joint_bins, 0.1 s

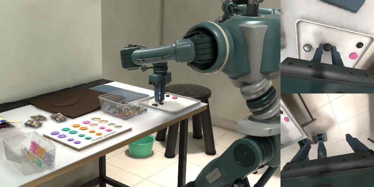R joints 108 73 -92 124 -77 100 -125, 352 -298 221, 0 0 -100, -5 -100 0, 110. L joints 76 18 -91 87 77 -84 77, 464 34 24, 0 0 -100, 13 -99 0, 27. Torso joints 306. Base. Camera -876 1332 602, 72 -63 -29, -66 -75 1

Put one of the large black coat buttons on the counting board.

128 128 128 128 128 128 128 255 130 135 130 142 130 124 134 50 128 128 128 128
